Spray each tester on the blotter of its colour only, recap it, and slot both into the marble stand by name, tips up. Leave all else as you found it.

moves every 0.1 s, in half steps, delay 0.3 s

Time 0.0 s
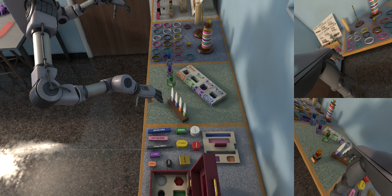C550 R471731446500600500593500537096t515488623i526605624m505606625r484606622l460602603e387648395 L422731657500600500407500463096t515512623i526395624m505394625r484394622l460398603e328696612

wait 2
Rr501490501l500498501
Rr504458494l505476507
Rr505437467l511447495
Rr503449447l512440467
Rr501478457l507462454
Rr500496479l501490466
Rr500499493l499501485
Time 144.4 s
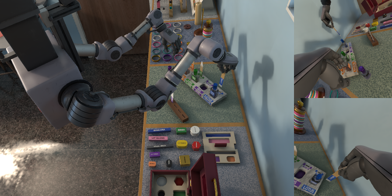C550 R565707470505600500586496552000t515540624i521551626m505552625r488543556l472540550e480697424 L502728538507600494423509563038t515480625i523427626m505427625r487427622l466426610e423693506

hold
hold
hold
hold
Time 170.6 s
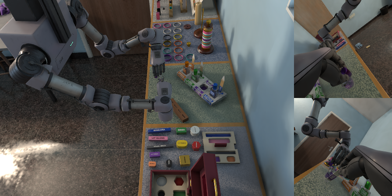C550 R488746482499564577500423564000t515542624i521553625m505553625r488543556l472541551e415710435 L481747511500599486499514599013t515469625i522438626m505443626r489447621l470446610e409728553

Lt504477492i498519492
hold
Lt504478492
hold
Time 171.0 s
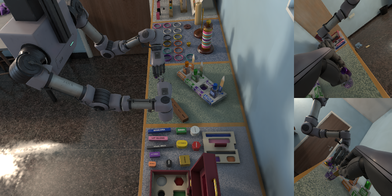C550 R488746482499564577499423564000t515542624i521553625m505553625r488543556l472541551e415710435 L481748511500599486499514599013t515468625i522438626m505444625r489447621l470446610e408728553

hold
hold
R496500502500498500500
hold
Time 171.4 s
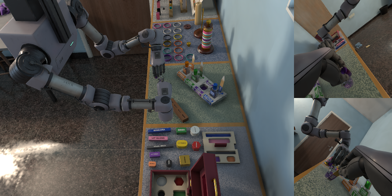C550 R488746482499564577499423564000t515542624i521553625m505553625r488543556l472541551e415710435 L481748511501599486499514599012t515468624i522438626m505443625r489447621l470446610e408728553

hold
hold
R496486494 L496504506
R493472484t503513495 L497492512
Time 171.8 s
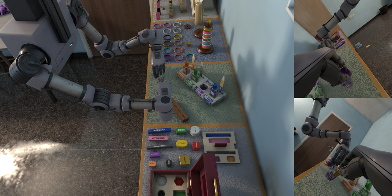C550 R488746482499564577499423564000t515542624i521553625m505553625r488543556l472541551e416710435 L481748511501599486499514599012t515468624i522438626m505443625r489447621l470446610e408728553

R490460471 L498472534504498504500
R489458463 L500454556506498502500
R494468470 L503450576508500499500
R499484486 L502464582510500499500
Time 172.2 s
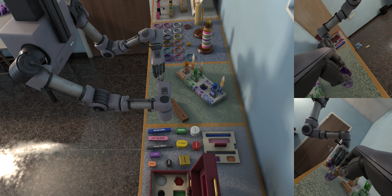C550 R487742480499564577499423564000t515542624i521553625m505553625r488543556l472541551e413712434 L481746512500599487499513599012t515468624i522438626m505443625r489446622l470446610e409727557

R500496496 L499480566
L499490540504500502500
L499496514
hold
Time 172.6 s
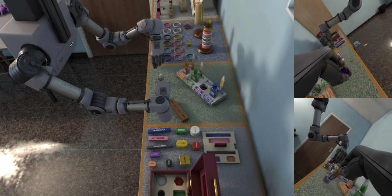C550 R486737475499564577499423564000t515542624i521553625m505553625r488543556l472541551e411714432 L481738525500600492498508600012t515468624i522438626m505443625r489446622l470446610e411722571

hold
hold
hold
hold
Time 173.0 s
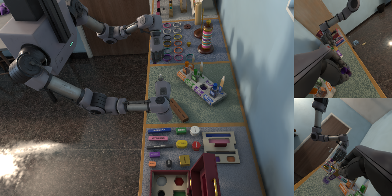C550 R486737475499564577499423564000t515542624i521553625m505553625r488543556l472541551e411714432 L481737531499600494498506600012t515468624i522438626m505443625r489446622l470446610e411719577

hold
R502500500
hold
hold
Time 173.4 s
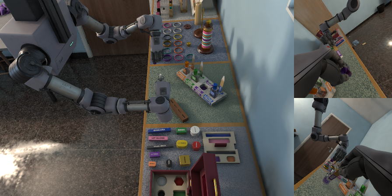C550 R486737475499564577499423564000t515542624i521553625m505553625r488543556l472541551e411714432 L481737531499600494498506600012t515468624i522438626m505443625r489446622l470446610e411719577

hold
B500499500
B505492500
B514479499
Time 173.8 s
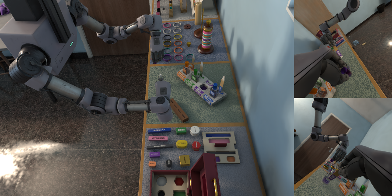C550 R486737475499564577499423564000t515542624i521553625m505553625r488543556l472541551e412714432 L481737531499600494498506600012t515468624i522438626m505443625r489446622l470446610e411719577

B522467498
L505500490 B526460498
B525463498
B518473499
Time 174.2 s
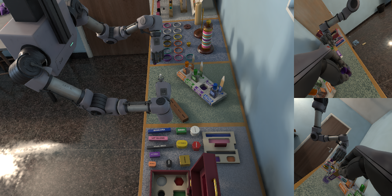C550 R487737472499564577499423564000t515542624i521553625m505553625r488543556l472541551e413714428 L481737528499600494498506600012t515468624i522438626m505443625r489446622l470446610e413719574

hold
hold
hold
hold
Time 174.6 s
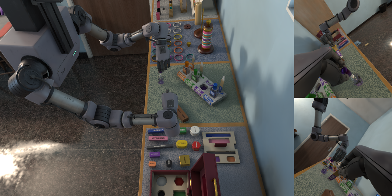C550 R494737453499564577499423564000t515542624i521553625m505553625r488543556l472541551e419714411 L489737509499600493499507600012t515468624i522438626m505443625r489446622l470446610e419719557

Lt503479493i498521492m500503499
hold
hold
hold
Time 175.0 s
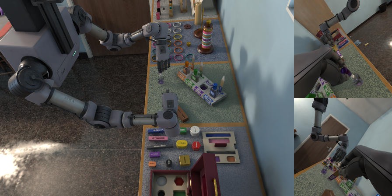C550 R494737454499564577499423564000t515542624i521553625m505553625r488543556l472541551e419714411 L489737510499600494499506600012t515468624i522438626m505443625r489446622l470446610e419719557

hold
L500512500
L498524502
L498522502
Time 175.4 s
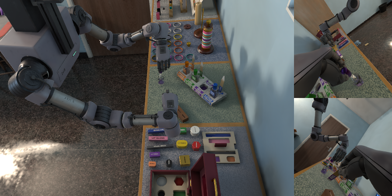C550 R494737454499564577499423564000t515542624i521553625m505553625r488543556l472541551e419714411 L489737510499600494499506600012t514468625i522438626m505444625r489446622l470446610e419719557

L500512500
hold
L500502500t505478492
hold
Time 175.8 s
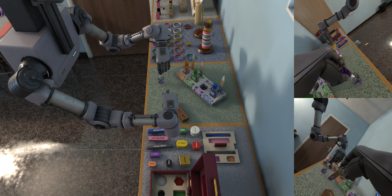C550 R494737454499564577499423564000t515542624i521553625m505553625r488543556l472541551e419714411 L488740510499600494499506600012t514468625i522438626m505444625r489446622l470446610e418720556

hold
L500504500
L498510500
L498520500
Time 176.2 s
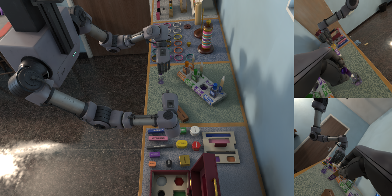C550 R494737454499564577499423564000t515542624i521553625m505553625r488543556l472541551e419714411 L489741510499600494499506600012t515468625i522438626m505444625r489446622l470446610e418720556

L498528500500500498500t503484495i499516494m500502499
L500532500t501494499i500505499m500501500
L500528500t500501500i500499500m500499500
L500518500r500499500l500499500
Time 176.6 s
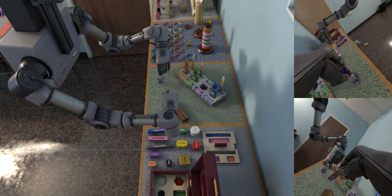C550 R494737454499564577499423564000t515542624i521553625m505553625r488543556l472541551e419714411 L488743510499600494499506600012t515468625i522438626m505444625r489446622l470446610e417721555

L500508500i500499500m500499500r500498500l500498500
Lt500500499m500498500r500498500
Lt500503500i500497500m500496500r500496500l499496500
L500498500t500506500i501494499m500490500r499492500l499494500
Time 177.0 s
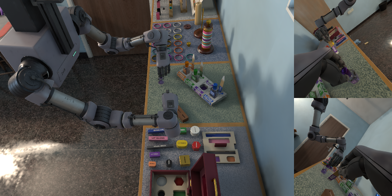C550 R494737454499564577499423564000t515542624i521553625m505553625r488543556l472541551e419714411 L488748510500600494499506600016t515470625i522436626m505443625r489446622l470445610e415722553

L500494500t500508500i501492499m500488500r499486500l498489500
L500480500t500505500i500496499m500491500l498491500
L500468500t500502500m500496500r499492500l498492500
Rt501513495 L502470506498500500500l499494500
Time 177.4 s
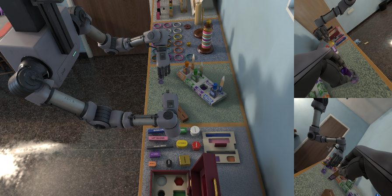C550 R494737454499564577499423564000t515542624i521553625m505553625r488543556l472541551e419714411 L488748510500600494499506600025t515474625i522432626m505436625r488439622l469440610e415722554

L503484514494500500500
L506494526490500501500
L506500532488500501500
L504504524
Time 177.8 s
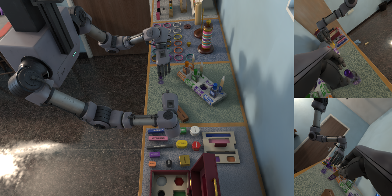C550 R494737454499564577499423564000t515542624i521553625m505553625r488543556l472541551e419714411 L488744510500600493499507600033t515477625i523429625m505429625r487429622l467430610e417721556

L501510512
L496516504
L494520504502498502500
L494520506504498502500
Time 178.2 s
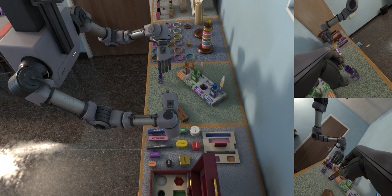C550 R494737454499564577499423564000t515542624i521552625m505553625r488543556l472541551e419714411 L489743515500599487499513599033t515477625i523429625m505429625r487429622l467429610e416716564

L494522504
L494522502i500504501
hold
Li500504501
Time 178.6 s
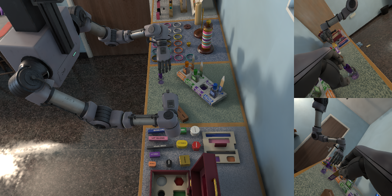C550 R494737454499564577499423564000t515542624i521552625m505553625r488543556l472541551e419713411 L489744516499599487498513599034t515477625i523427625m505429625r487429622l467429610e415716565

Li500505500
L494520502
L496512500506500500500i499506500
L498504498504500498500
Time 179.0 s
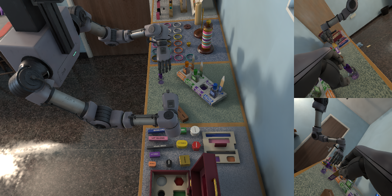C550 R494737454499564577499423564000t515542624i521552625m505553625r488543556l472541551e419713411 L489744516499599485498515599034t515477625i523427626m505429625r487429622l467429610e415715565

L500496496502500498500
L500492494
L497492482506500500500
L494494470508500499500i500498500
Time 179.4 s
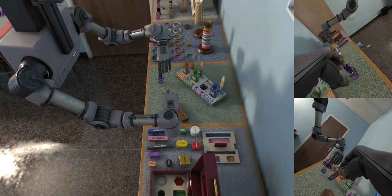C550 R494737454499564577499423564000t515542624i521552625m505553625r488543556l472541551e419714411 L489744516500599485498515599032t515477625i522430626m505429625r487429622l467429610e415716565

L492500469508500499500i500497500
L492504476506500500500i500497500
L495516488
Rt503513495 L500528496t500497500i500503500m500502500r500502500l500501500
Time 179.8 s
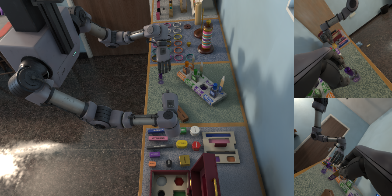C550 R494737454499564577499423564000t515542624i521552625m505553625r488543556l472541551e419714411 L489743512500599489498511599032t515477625i522432626m505429625r487429622l467429610e416719559

L500530500t500494500i499506500m500505500r501506500l501504500
L500522500m500505500
L500512500t500495500i499506500m500506500r501506500l501505500
Lt500495500i499506500m500506500r501506500l501505500
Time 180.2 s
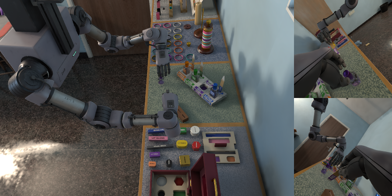C550 R494737454499564577499423564000t515542624i521552625m505553625r488543556l472541551e419714411 L488747510500600491498509600030t515476625i522432626m505430626r487430622l467429610e415722555

Lt500495500i499506500m500506500r501506500l501506500
Lt500500499i500501500m500506500r501506500l501506500
Li500501499m500506500r501506500l501506500
Lt500497499i500503499m500501499r501506500l501506500
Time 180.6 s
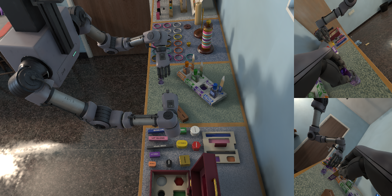C550 R494737454499564577499423564000t515542624i521552625m505553625r488543556l472541551e419714411 L488749510500600491498509600018t515471625i522438626m505438626r488438622l468435610e414722555

Lt501486497i499508498m500501499l501506500
Lt502479495i499511497m500502498
Lt502479494i499512496m500504498
Lm500505497
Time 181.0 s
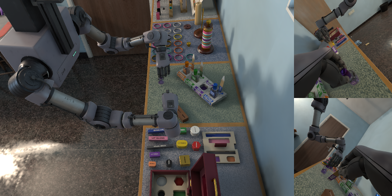C550 R494737454499564577499423564000t515542624i521552625m505553625r488543556l472541551e419714411 L488749509500600491498509600017t515473624i522439626m505442626r489445622l470442610e414722555

Lt503481494i499514495m500506497
Lt504481494
R500500498 L500498500t504480494
R497498490498506502500 L506484498500494500500t504480493i499514495
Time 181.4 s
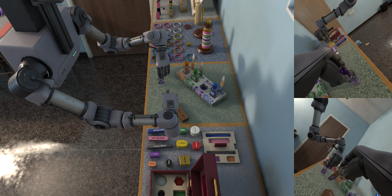C550 R494737454499564577499423564000t515542624i521552625m505553625r488543556l472541551e419714411 L488749510500600491498509600014t513469624i522439626m505441625r489447622l470446610e414722555

R492494478494514506500 L516466495500486500500t504479493i499515495
R483486453489530513500 L533446490500468500500
R475478428485544517500 L549432483500448500500t504479493
R468472412481556521500 L561436478500436498500t504477491i499517493m500507497
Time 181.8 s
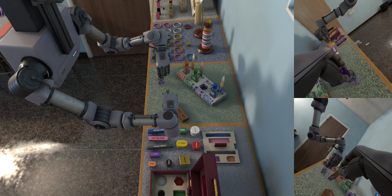C550 R493736452501565576502424565000t515542624i521552625m505553625r488543556l472541551e416716411 L489747509500600491496509600014t514469624i522439626m505441625r489447622l470446610e415721555

R465470406480560523500 L564450475500432498500t504476491i499518493
R467468406480562525500 L568460475500430498500
R469468406480562525500 L568466475500430498500
R469468406480562523500 L568472475500430498500
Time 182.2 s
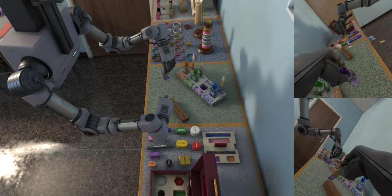C550 R490733440513573567527432568000t515542624i521552625m505553625r488543556l472541551e402725408 L497736507503600492466509594014t514468624i522439626m505441625r489447622l470446610e418722552

R469468404478562524500 L570476475500428498500
R469470404478562526500 L570482473500428500500
R473470404478562526500 L570486473502430500500
R475470406478562526500 L568492475502430498500
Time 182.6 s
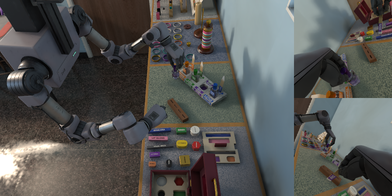C550 R483726417525586545570452553000t515542624i521552625m505553625r488543556l472541551e385731403 L513728502508600494422510562013t514468624i522439626m505442625r489447622l470446610e425725525

R475470406478562526500 L568498475502430498500
R475470408478562526500 L568504475502430498500
R476472410478558526500 L572508473502428498500
R483478431481544521500 L570514473502430498500
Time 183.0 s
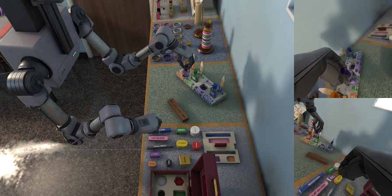C550 R477720397524595520593472523000t515542624i521552625m505553625r488543556l472541551e386731404 L527726497510599497402510517013t514468624i522439626m505442625r489447622l470446610e431721503

R489488453487530515500 L566522473502434500500
R494496476493516509500 L557536478502442500500
L545548485500454498500t505476491
L525550490500472498500
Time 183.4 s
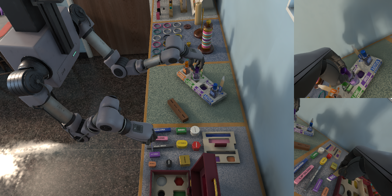C550 R472715380513599501599487490000t515542624i521552625m505553625r488543556l472541551e394728406 L542728492510599502406510468013t514468624i522439626m505442625r489447622l470446610e440710491

L512544495
L502528500
L500516500500500500500
L500506500
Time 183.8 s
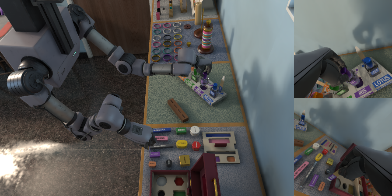C550 R472715378511599498598489486000t515542624i521552625m505553625r488543556l472541551e395728407 L550737490509599505419511443013t514468624i522439626m505442625r489447622l470446610e446704489

hold
hold
Rt501513495i499491496
L500500500
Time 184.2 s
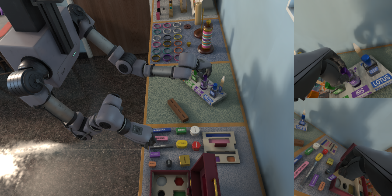C550 R472715378511599498598489486000t515542624i521552625m505553625r488543556l472541551e395728407 L550740489509599505419511443013t514468624i522439626m505442625r489447622l470446610e446704489

L500504502498502500500
L498506504496506498500
L498508504496506498500
L500510502496504498500
